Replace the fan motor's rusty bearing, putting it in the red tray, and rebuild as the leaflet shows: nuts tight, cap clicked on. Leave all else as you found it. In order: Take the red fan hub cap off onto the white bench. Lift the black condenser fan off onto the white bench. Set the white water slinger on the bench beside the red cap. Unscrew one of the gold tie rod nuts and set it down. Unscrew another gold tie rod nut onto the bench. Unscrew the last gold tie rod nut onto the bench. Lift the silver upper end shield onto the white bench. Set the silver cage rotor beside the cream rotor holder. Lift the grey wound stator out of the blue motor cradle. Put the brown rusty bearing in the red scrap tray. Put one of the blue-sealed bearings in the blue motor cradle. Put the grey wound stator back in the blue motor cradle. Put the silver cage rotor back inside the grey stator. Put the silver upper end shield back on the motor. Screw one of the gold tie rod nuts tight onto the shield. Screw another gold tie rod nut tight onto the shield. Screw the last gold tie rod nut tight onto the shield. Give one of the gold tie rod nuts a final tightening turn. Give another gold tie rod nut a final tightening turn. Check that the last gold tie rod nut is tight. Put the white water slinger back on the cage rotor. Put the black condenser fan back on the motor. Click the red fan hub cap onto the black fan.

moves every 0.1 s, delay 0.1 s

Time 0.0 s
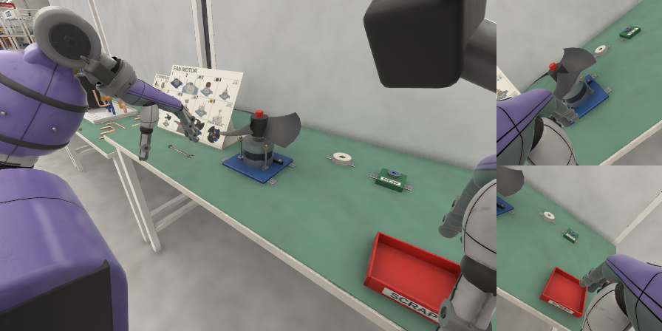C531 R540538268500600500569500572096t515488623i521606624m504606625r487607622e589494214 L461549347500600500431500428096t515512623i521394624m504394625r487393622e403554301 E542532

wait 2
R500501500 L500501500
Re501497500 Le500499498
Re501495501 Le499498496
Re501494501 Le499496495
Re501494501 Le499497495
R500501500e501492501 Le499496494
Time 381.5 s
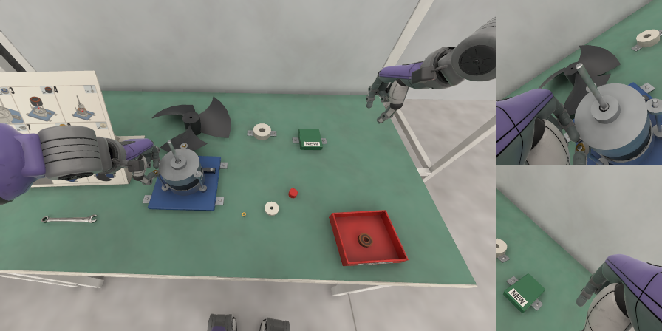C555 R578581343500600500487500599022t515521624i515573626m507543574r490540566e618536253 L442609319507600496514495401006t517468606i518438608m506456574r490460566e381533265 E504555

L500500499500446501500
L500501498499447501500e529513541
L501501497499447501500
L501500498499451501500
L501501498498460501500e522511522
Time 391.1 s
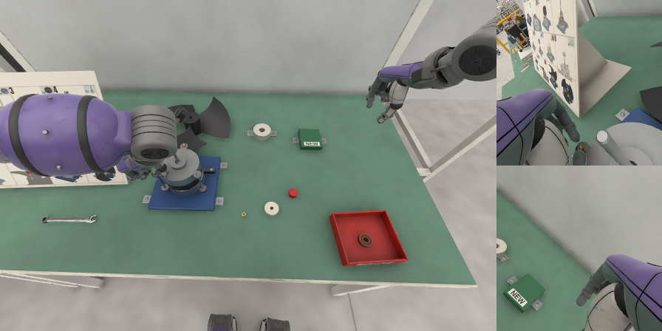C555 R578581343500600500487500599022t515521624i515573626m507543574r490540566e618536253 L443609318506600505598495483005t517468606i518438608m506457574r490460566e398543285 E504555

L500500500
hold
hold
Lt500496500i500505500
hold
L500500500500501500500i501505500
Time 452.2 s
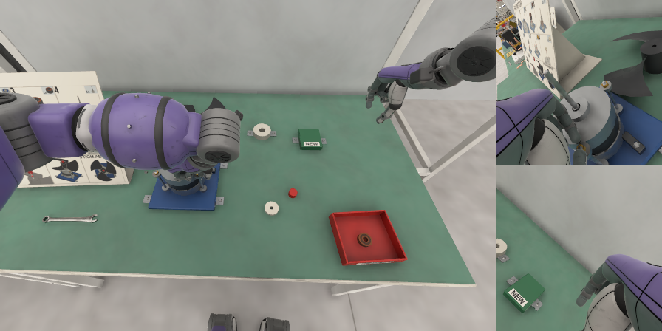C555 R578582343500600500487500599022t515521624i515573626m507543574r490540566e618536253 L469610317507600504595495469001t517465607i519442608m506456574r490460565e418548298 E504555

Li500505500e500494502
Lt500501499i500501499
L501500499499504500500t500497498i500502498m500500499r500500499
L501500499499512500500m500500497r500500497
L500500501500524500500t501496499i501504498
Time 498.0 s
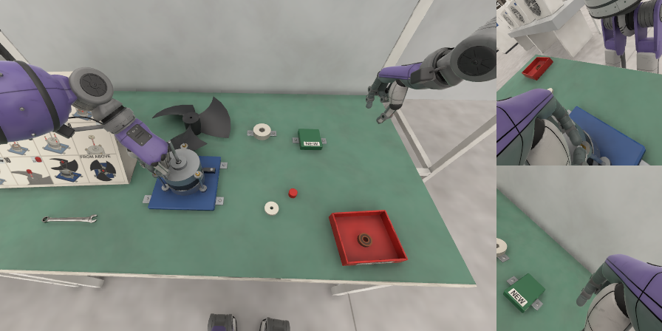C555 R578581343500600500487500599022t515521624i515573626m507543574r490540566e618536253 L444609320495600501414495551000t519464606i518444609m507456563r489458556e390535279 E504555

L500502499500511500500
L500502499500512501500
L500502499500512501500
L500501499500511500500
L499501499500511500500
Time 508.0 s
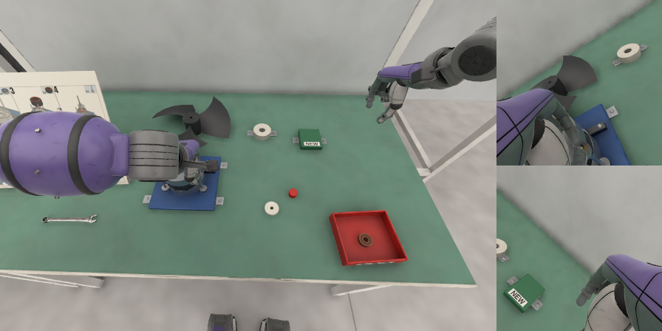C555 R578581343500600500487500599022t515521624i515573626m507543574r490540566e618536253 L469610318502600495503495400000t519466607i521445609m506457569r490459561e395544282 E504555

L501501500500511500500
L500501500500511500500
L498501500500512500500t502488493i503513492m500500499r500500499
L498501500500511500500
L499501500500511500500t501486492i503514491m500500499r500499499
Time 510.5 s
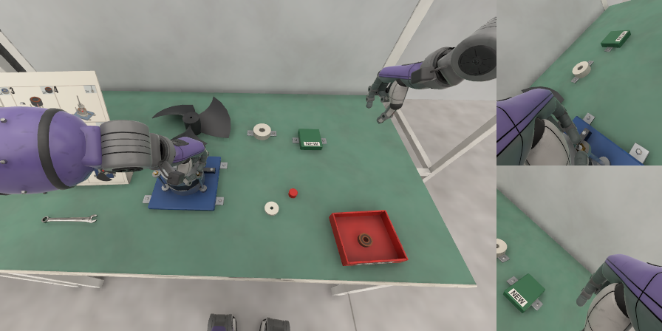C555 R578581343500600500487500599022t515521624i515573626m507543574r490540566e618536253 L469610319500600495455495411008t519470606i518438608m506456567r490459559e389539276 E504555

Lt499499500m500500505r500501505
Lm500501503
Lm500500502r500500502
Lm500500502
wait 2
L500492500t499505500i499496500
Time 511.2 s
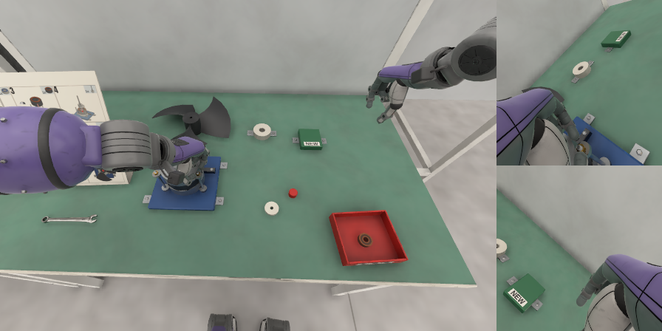C555 R578581343500600500487500599022t515521624i515573626m507543574r490540566e618536253 L469610319500600495455495411008t518469607i518436608m506457574r490460566e389539276 E504555

L501484500499501500500t499510500i499490500e499489501
L509478498499502499500t498512502i498487500
L520477494499502497500t498509501
L536485490498504494500t499505500
L548494488498506492500
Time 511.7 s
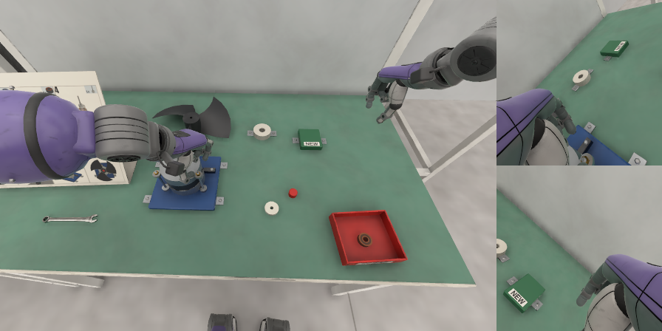C555 R578582343500600500487500599022t515521624i515573626m507543574r490540566e618536253 L475601317502600494452496412027t515482608i516423608m506457574r490460566e391537280 E504555

L553500487497506491500t501501499e527512528
L554502486497506491500e530512528
L553505486497506491500
L550511487497506492500
L543526489497505493500
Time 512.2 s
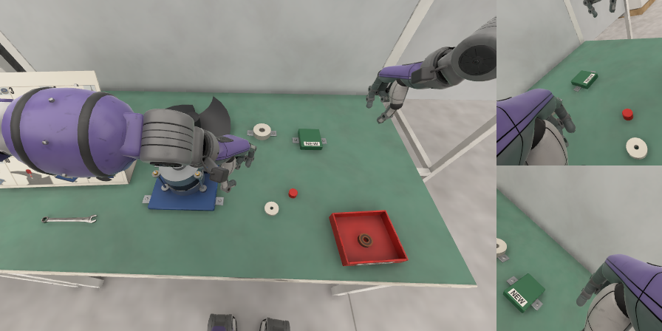C555 R578581343500600500487500599022t515521624i515573626m507543574r490540566e618536253 L503601309516598487442499418029t516483607i516423608m506457574r490460566e407545292 E504555

L532539492498503494500
L517545495e515529497
L506543498500501499500
L500532500
L499523499
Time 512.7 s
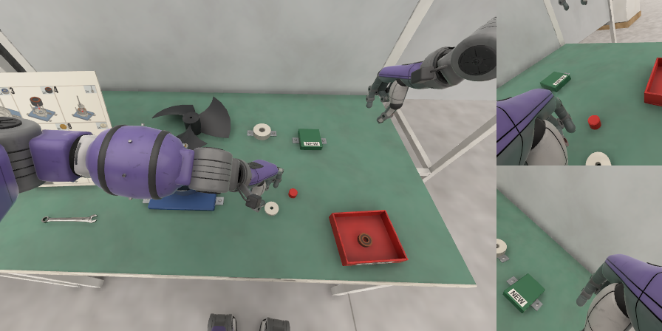C555 R578581343500600500487500599022t515521624i515573626m507543574r490540566e618536253 L515621306521596483438500421029t516483607i516423608m506457574r490460566e415558292 E504555

L499511500
L500504500
hold
hold
L503503497
L507507494
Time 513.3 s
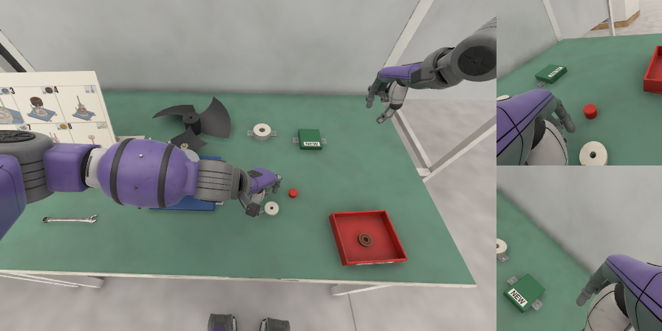C555 R578581343500600500487500599022t515521624i515573626m507543574r490540566e618536253 L515625306522596484438500421029t516483607i516423608m506457574r490460566e416560291 E504555

L507512494
L505514496
L502512498
L501509499
L500506500
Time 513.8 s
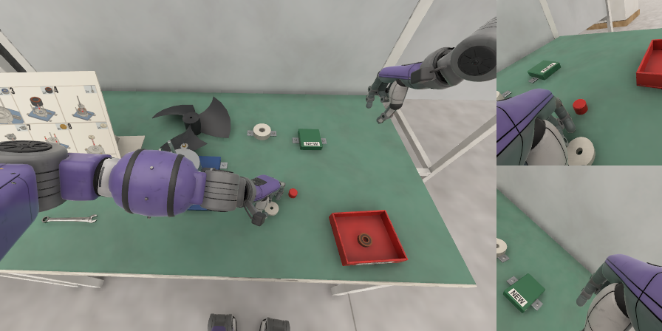C555 R578581343500600500487500599022t515521624i515573626m507543574r490540566e618536253 L517631303522596483439500421029t516483607i516423608m506457574r490460566e419565290 E504555

L500504500
hold
L500501500
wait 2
Lt500498500i500503500
Lt500495500i500505500
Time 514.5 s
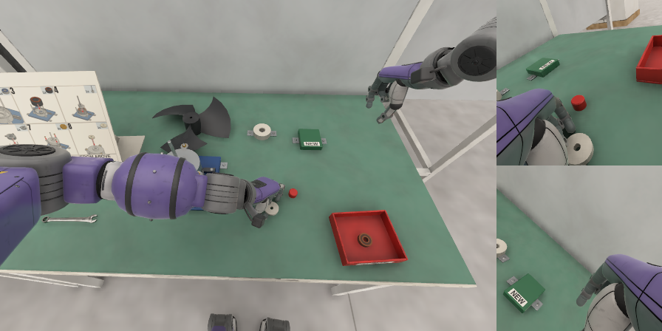C555 R578581343500600500487500599022t515521624i515573626m507543574r490540566e618536253 L517633303522596483438500421027t516482607i516424608m506457574r490460566e419566289 E504555

Li501505500
Lt501496500i501505500
Li501505500
Lt500498500i500505500
Lt499503500i500501500
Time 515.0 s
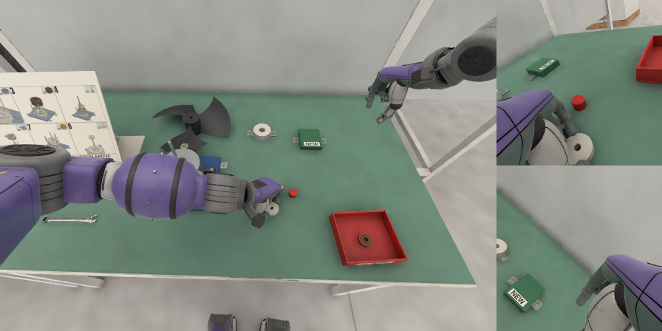C555 R578581343500600500487500599022t515521624i515573626m507543574r490540566e618536253 L517633303522596483439500421019t517478607i517431608m506457574r490460566e419566289 E504555

L500501500t499500499i500502499m500500499r500500499
L500502500t500496499i501504498m500500497r500500497
hold
L500502500t501494499i501505499m500500497r500500497
Li501506499m500500497r500500497
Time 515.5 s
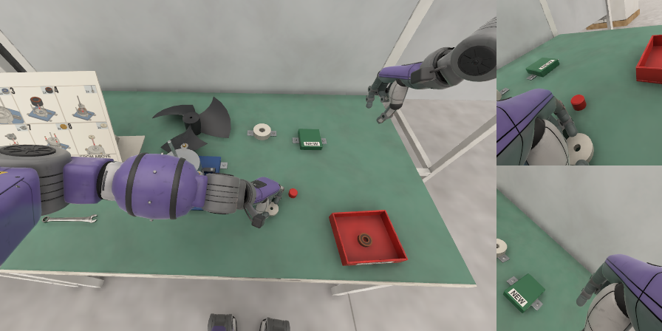C555 R578581343500600500487500599022t515521624i515573626m507543574r490540566e618536253 L517633303522596483438500421018t517477606i517431608m506457571r490460562e419566289 E504555

Lm500500497r500500497
L500501500m500500497r500500497
Li501507498m500500497r500499497
hold
Lm500500497r500499498
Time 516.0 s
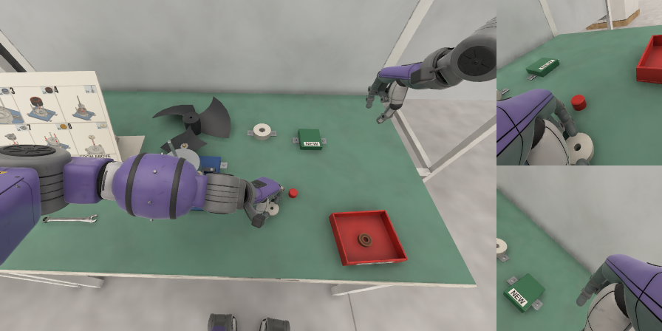C555 R578581343500600500487500599022t515521624i515573626m507543574r490540566e618536253 L517633303522596483438500421018t517477607i518431608m506457566r490459558e419566289 E504555

hold
hold
L500497500m500499498r499499499
L500494500
L501490500
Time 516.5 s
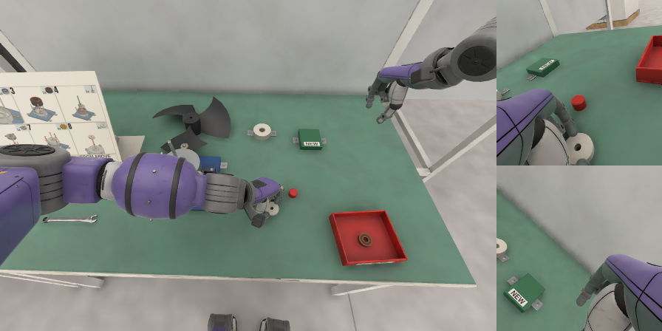C555 R578581343500600500487500599022t515521624i515573626m507543574r490540566e618536253 L517632303522596484439500421018t517477607i518432608m506456563r489457556e418565289 E504555

L500488499
L500480500
L500471500
L500459501e495478510
L500452500e495473512
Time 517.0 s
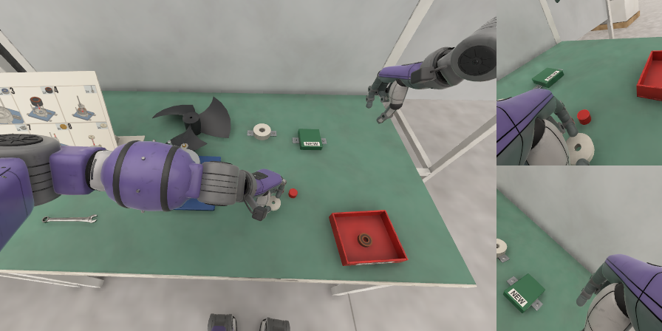C555 R578581343500600500487500599022t515521624i515573626m507543574r490540566e618536253 L517619303522596484439501421018t517477607i518432608m506456563r489457556e417559292 E504555

L499447500e496470512
L497444501499500500500e494468510
L490444504499499500500e489465506
L482449506500498500500e482465500
L469458511500497500500
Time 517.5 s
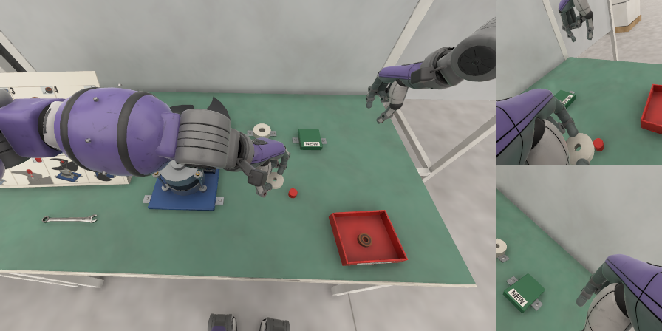C555 R578582343500600500487500599022t515521624i515573626m507543574r490540566e618536253 L512589305522596484440501420018t517477607i518432608m506456563r489457556e411542296 E504555

L460469514499496500500
L452480517499495500500
L448490518500494500500
L447497518500494500500
L446499519500494500500
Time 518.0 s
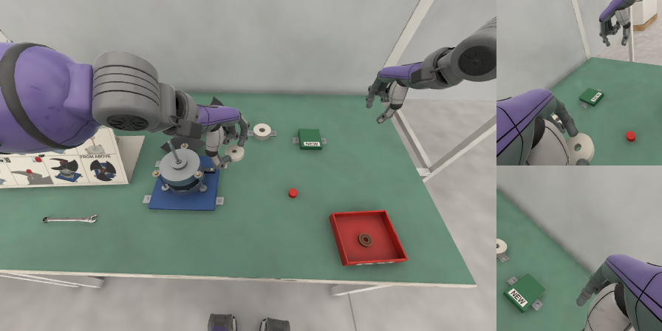C555 R578581343500600500487500599022t515521624i515573626m507543574r490540566e618536253 L489581314524596486448501415018t517477607i518432608m506456563r489457556e391533280 E504555

L447500519500494500500
L446500519500494501500
L447501518500494501500
L448501518500494500500
L453501516500495500500
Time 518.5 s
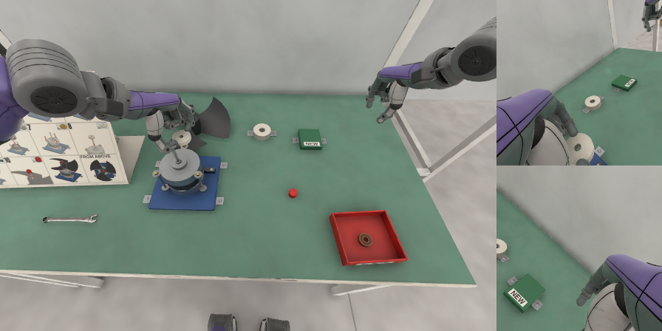C555 R578581343500600500487500599022t515521624i515573626m507543574r490540566e618536253 L459581325526596489458501409018t517477607i518432608m506456563r489457556e379530261 E504555

L461502513500496500500
L475507509500497501500
L488511504
L496509501
hold
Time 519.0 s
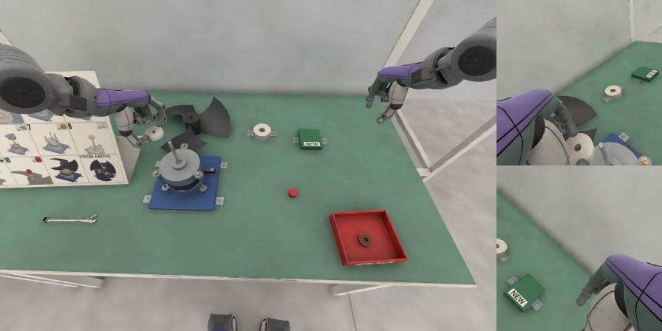C555 R578581343500600500487500599022t515521624i515573626m507543574r490540566e618536253 L450585328525596490461500408018t517477607i518432608m506456563r489457556e377529256 E504555

hold
hold
L509500499
L516501497e503498509
L518502496
L515503497501501500500
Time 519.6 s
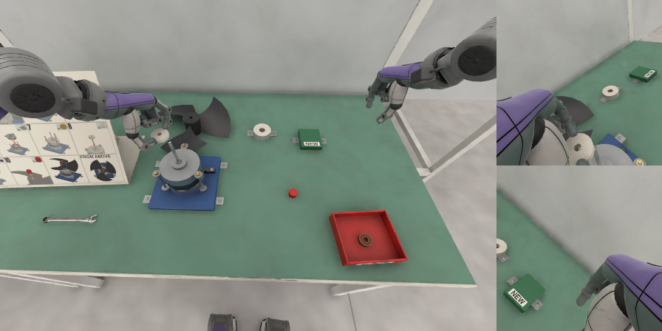C555 R578581343500600500487500599022t515521624i515573626m507543574r490540566e618536253 L455585327525596490461501408018t517477607i518432608m506456563r489457556e378529259 E504555

L509507497
L504507498
L500505500
L500502500
hold
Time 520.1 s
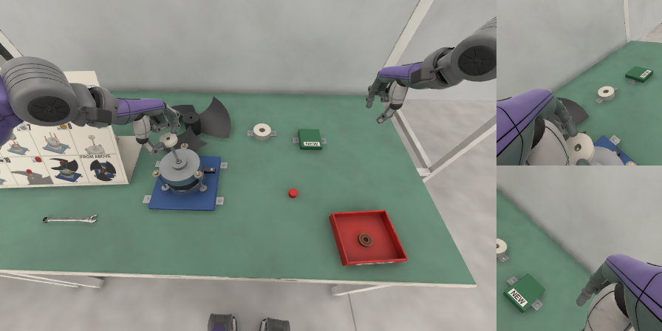C555 R578581343500600500487500599022t515521624i515573626m507543574r490540566e618536253 L457588327525596490460501408018t517477607i518432608m506456563r489457556e379530260 E504555

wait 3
L500502500
L500503500
L500503500
L500503500
L500503500
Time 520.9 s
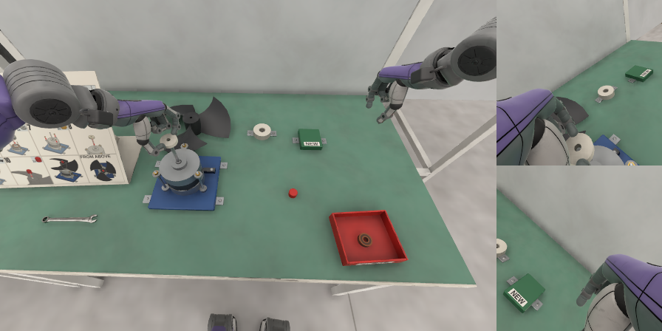C555 R578581343500600500487500599022t515521624i515573626m507543574r490540566e618536253 L457589327525596490460501408018t517477607i518432608m506456563r489457556e379530260 E504555

hold
hold
hold
L500508500
L500515500
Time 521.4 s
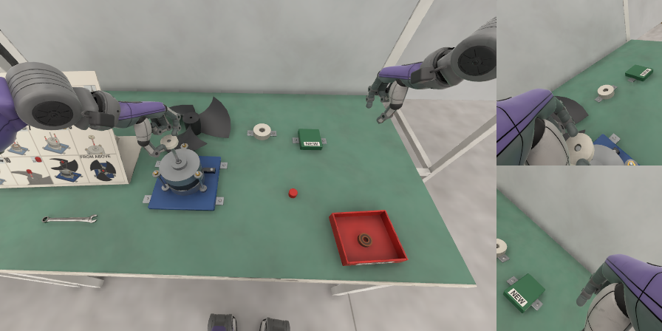C555 R578581343500600500487500599022t515521624i515573626m507543574r490540566e618536253 L457590327525596490460501408018t517477607i518432608m506456563r489457556e379531261 E504555

L500522500
L500525500
L500528500
L500525500
L500521500
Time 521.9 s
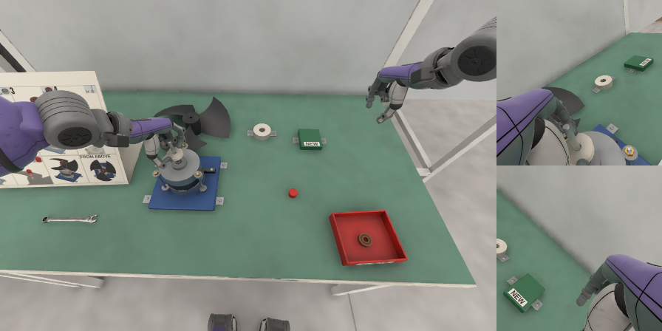C555 R578581343500600500487500599022t515521624i515573626m507543574r490540566e618536253 L457603327525596490460501408018t517477607i518432608m506456563r489457556e380535263 E504555

L500515500
L500508500
L500503500
hold
hold
Lt500498499i500504498
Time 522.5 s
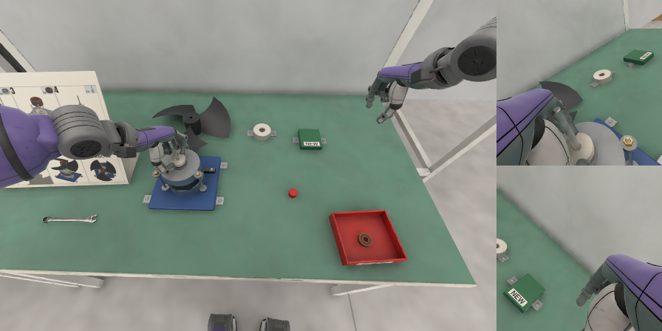C555 R578581343500600500487500599022t515521624i515573626m507543574r490540566e618536253 L457607327525596490460501408018t517477607i518432608m506456563r489457556e381536263 E504555

Lt500500501i500501500
Lt500501500i500499500
Lt499502500i500498500
Lt499503500i500498500
Lt500503500i500497500
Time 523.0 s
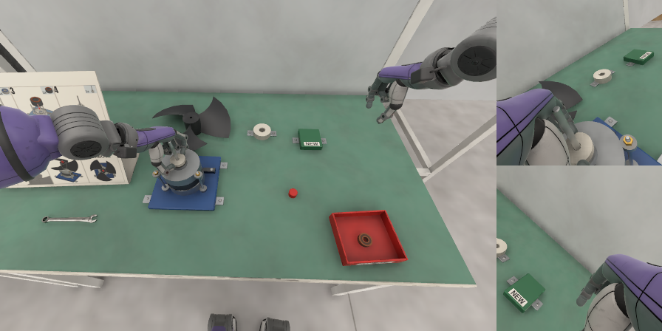C555 R578581343500600500487500599022t515521624i515573626m507543574r490540566e618536253 L457607326525596490460501408023t517480607i517429608m506456563r489457556e381536263 E504555

Lt500502500i500497500m500500501r500500501
Lt500500499m500501506r500501505
L500496500i499499500m500502507r501503506
L500491500m500501507r501502507
L500482500t500499500m500500505
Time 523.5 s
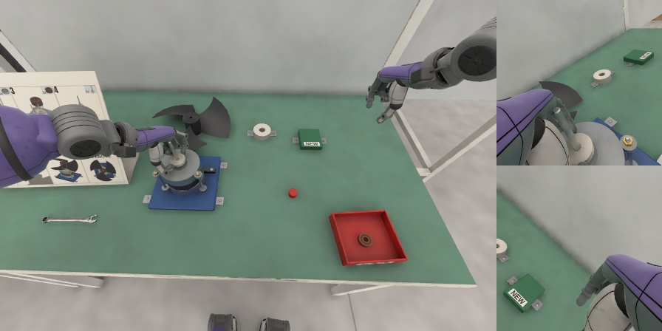C555 R578581343500600500487500599022t515521624i515573626m507543574r490540566e618536253 L457605326525596490460501408024t517480606i516426608m506457570r490460562e381536263 E504555

L500472500m500499504r500500503
L500464500r500500502
L500461500
L500465500
L500475500
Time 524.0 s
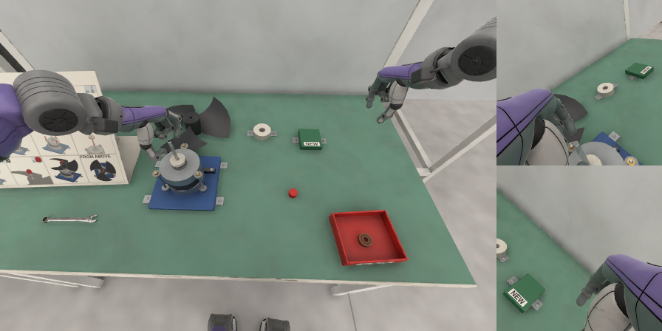C555 R578581343500600500487500599022t515521624i515573626m507543574r490540566e618536253 L457588327525596490460501408023t517480606i516426608m506456574r490460566e379531260 E504555

L500486500
L500494501
hold
L500500500
hold
Lt500500501i500499502m500500501
Lt500505509i500493510m499499512
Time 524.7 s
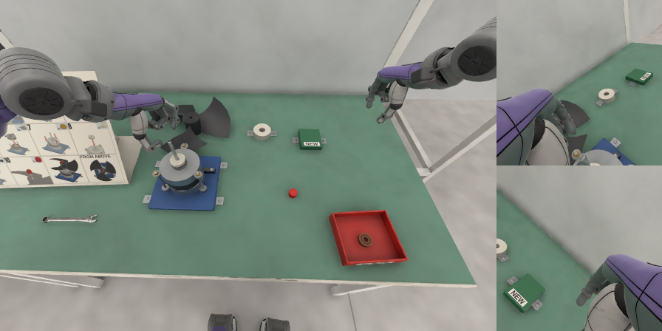C555 R578581343500600500487500599022t515521624i515573626m507543574r490540566e618536253 L457585327525596490460501408024t517480607i516425610m506457575r490460566e379530260 E504555

Lt500515516i501481516m498486535
Lt499526515i505474513m499463546
Lt501525507i507479505m501443535
Lt499516500m502455514
Lt498507498i503497499m501474501
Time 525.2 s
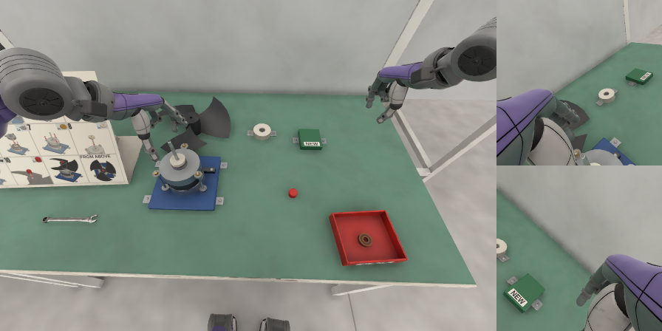C555 R578581343500600500487500599022t515521624i515573626m507543574r490540566e618536253 L457585327525596490460501408095t517510624i522396625m506403626r490460566e379530260 E504555

Lt498503499
hold
hold
L500496505t500492502i500506501m500503500
L499492511501500501500t500486501i500512501m500509500
L498492523501500503500t500484501i500514501m500513500e506496516
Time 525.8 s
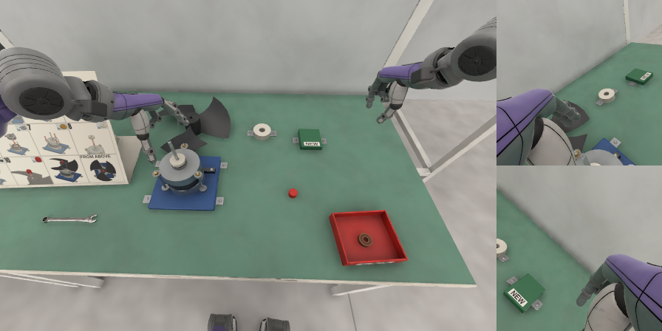C555 R578581343500600500487500599022t515521624i515573626m507543574r490540566e618536253 L457584328525596490460501408095t515508624i524399625m506396625r490460566e379530261 E504555

L497496535502500505500t500493500i500506500m500512500
L495499546503501507500t500496500i500504500m500505500
L495500552503501507500i501500500
L495500555503501507500t500493500i500503500m500501500r500500499
L495501555503501508500t500499500i500502500m500502500r499500500
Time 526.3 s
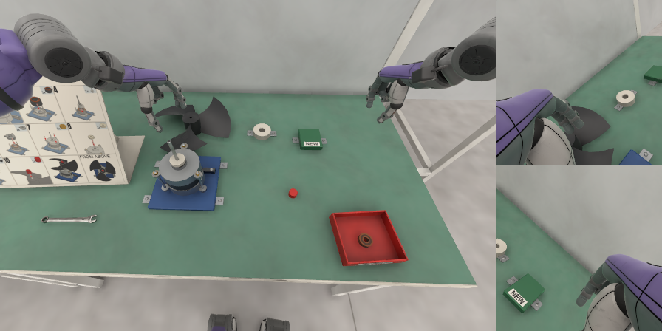C555 R578581343500600500487500599022t515521624i515573626m507543574r490540566e618536253 L455582352514599494459500409070t515494624i524410626m506409625r490460566e388530276 E504555

L494505554504501508500t500497500m500503500
L494511552504501508500t500502500r500500501e530502532
L495523546503500507500e530506528
L496533539503500506500e529512524
L497541524e521518515
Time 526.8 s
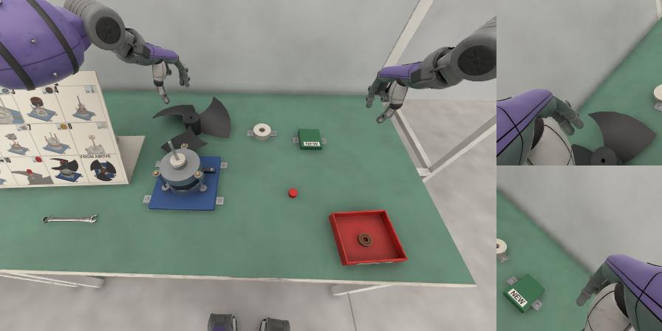C555 R578581343500600500487500599022t515521624i515573626m507543574r490540566e618536253 L452589376503600498457499409067t515494624i524411625m506412625r490460566e404533292 E504555

L498537513502500502500
L499529505
L500521502
L500510501
hold
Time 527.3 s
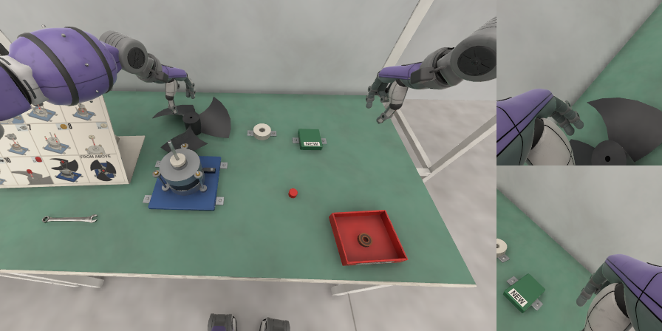C555 R578581343500600500487500599022t515521624i515573626m507543574r490540566e618536253 L452604381500600500457500410068t515494624i524411625m506412625r490460566e408539295 E504555

hold
hold
L502505499
L504511498500499500500
L506517497
L506519497500499500500
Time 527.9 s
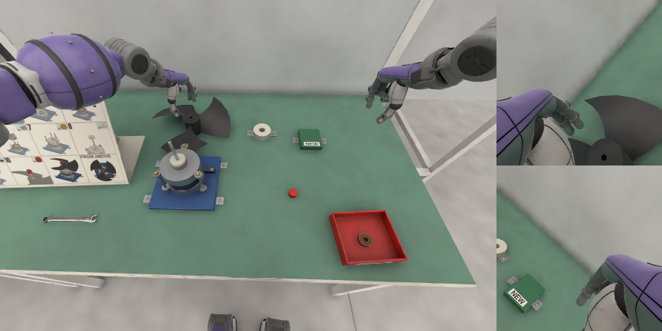C555 R578582343500600500487500599022t515521624i515573626m507543574r490540566e618536253 L453608380500600500458500409068t515494624i524411625m506412625r490460566e409541295 E504555

L505519498
L502515499
L501513500
L501512500
L502510500
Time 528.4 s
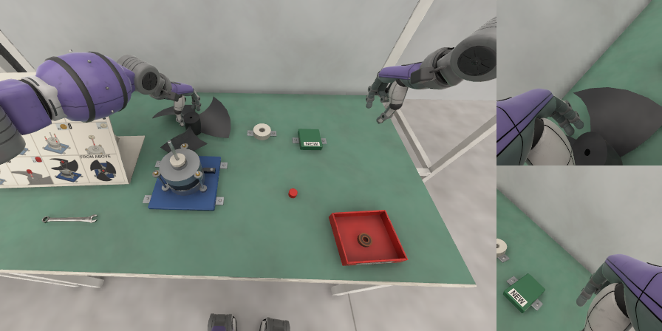C555 R578581343500600500487500599022t515521624i515573626m507543574r490540566e618536253 L455616380500600500459500409068t515494624i524411625m506412625r490460566e411545295 E504555

L502507500
L502504500
hold
hold
Lt500501500
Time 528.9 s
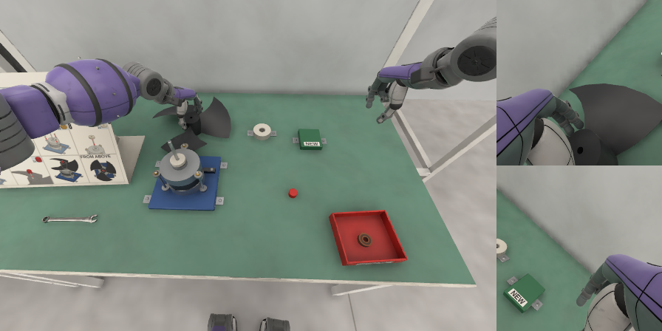C555 R578581343500600500487500599022t515521624i515573626m507543574r490540566e618536253 L455618380500600500459500409068t515495624i524412625m506412625r490460566e412546295 E504555

Lt500497500i500502500m500503500
Lt500495500i500504500m500505500
Li500505500m500505500
Lt500495500i500505500m500505500
Lt500496500i500505500m501505500
Lt501496500i500505500m501505500
Lt501496500i500505500m500505500
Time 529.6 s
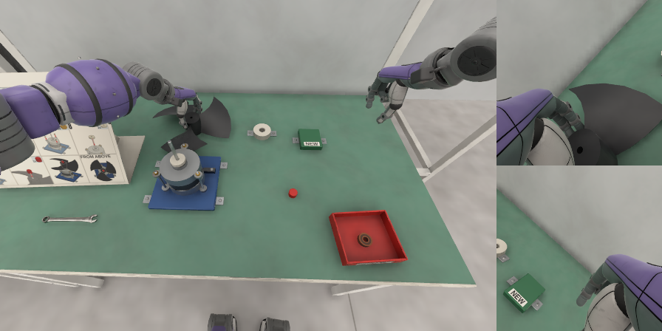C555 R578581343500600500487500599022t515521624i515573626m507543574r490540566e618536253 L455618380500600500459500409054t514488624i523419625m506420625r490460566e412546295 E504555

Lt501496500i500505500m500505500
Lt500501500i500505500m499500500
Lt500496500i500502500m500501500
Lt501487499i500504499m500505499r500500497
Lt501479497i499508499m500509498
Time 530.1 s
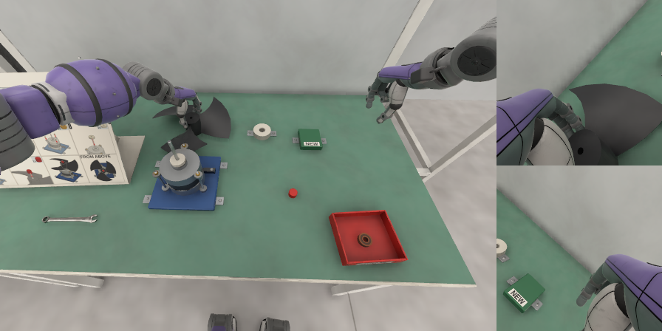C555 R578581343500600500487500599022t515521624i515573626m507543574r490540566e618536253 L455618380500600500459500409048t515486625i524423626m506423625r490460566e412546295 E504555

Lt502479496i499509498m500509497r500500497
Lt502479496i499511498m500511497r500500497
Lr500500497
Lt501479496r500500497
Lr500499497
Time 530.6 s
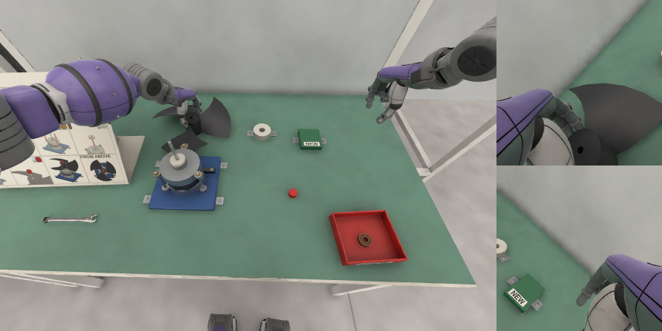C555 R578581343500600500487500599022t515521624i515573626m507543574r490540566e618536253 L455618380500600500459500409046t515485624i524423625m507423625r490460560e412546295 E504555

L500499500
L500496500r500499497
L500492500
L500487500e495490500
L500482500r500499499
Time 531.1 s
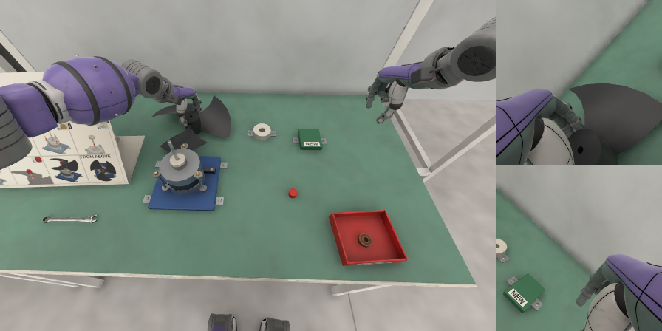C555 R578581343500600500487500599022t515521624i515573626m507543574r490540566e618536253 L455615379500600500459500409046t515485624i524423625m507423625r490458556e411544295 E504555

L500472500
L500461500
L500451500
L500444500
L500440499e492473498
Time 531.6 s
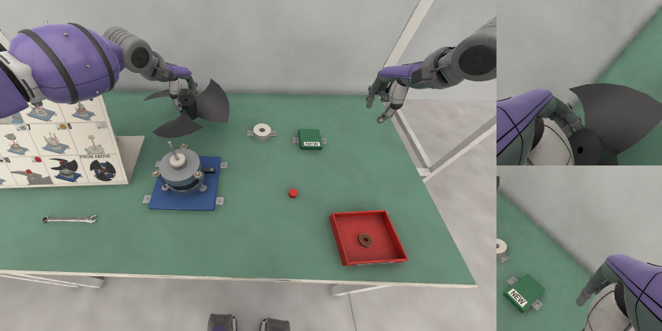C555 R578581343500600500487500599022t515521624i515573626m507543574r490540566e618536253 L455591379500600500459500409046t515485624i524423625m507423625r490458556e407535294 E504555

L501441495500501500500e492472497
L501446484500505500500e487476491
L501454472500509500500e481482485
L501470459500513500500e475489478
L502485450499516500500
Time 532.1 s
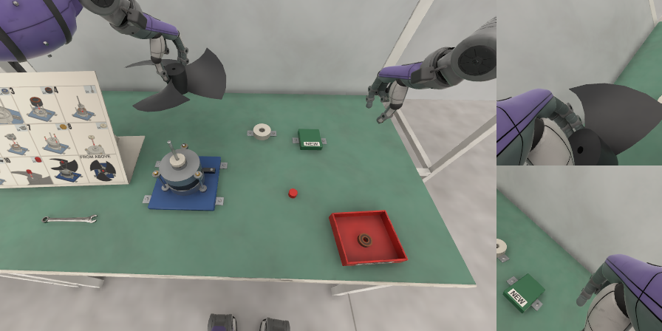C555 R578581343500600500487500599022t515521624i515573626m507543574r490540566e618536253 L455569366500600501446501416046t515485624i524423625m507423625r490458556e398524288 E504555

L503493446499517500500
L503499445499518500500
L503501444499518500500
L503501446499517499500
L503501451499515499500
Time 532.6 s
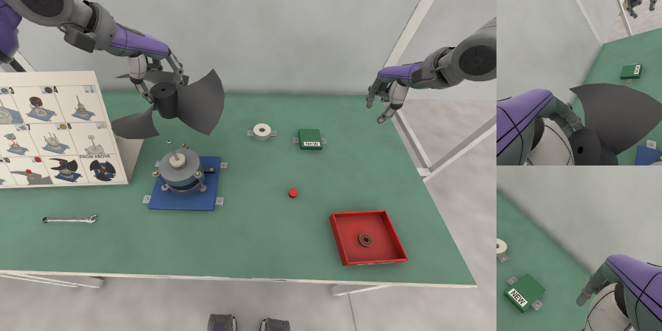C555 R578581343500600500487500599022t515521624i515573626m507543574r490540566e618536253 L456568340500600501425501434046t515485624i524423625m507423625r490458556e385525273 E504555

L502501458499514500500
L502501469499511500500e492497484
L501501481499507500500
L501500490
hold
